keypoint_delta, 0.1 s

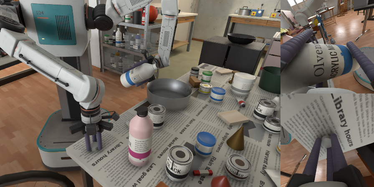R -153 514 504, 0 100 0, 94 0 -33, 32. L -25 357 856, -72 12 -68, -68 9 73, 107. Camera 1157, 2 48 88, 100 -5 0

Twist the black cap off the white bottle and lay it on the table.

R501502499480499507518499494 L522494538506478488498515506
